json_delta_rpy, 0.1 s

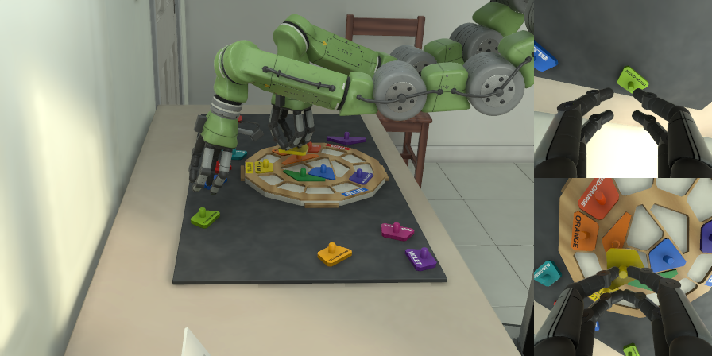R 590 39 87, 1 0 -100, -85 52 -1, 7, tips 18 -11 145, 18 12 146, -18 5 143, -18 -5 143. L 735 290 88, 27 12 -96, -42 91 0, 26, tips 19 21 146, 18 -21 147, -18 -21 146, -18 22 147. Base. Camera 430 1423 632, 14 -90 -42, -99 -16 2

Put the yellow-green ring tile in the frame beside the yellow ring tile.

{"right": {"position": {"x": -2.1, "y": 4.8, "z": -5.3}, "rotation": {"roll": 0.1, "pitch": 0.1, "yaw": -3.6}, "grip": 0.00}, "left": {"position": {"x": 3.4, "y": 6.9, "z": -4.5}, "rotation": {"roll": 0.1, "pitch": -0.3, "yaw": 0.4}}}
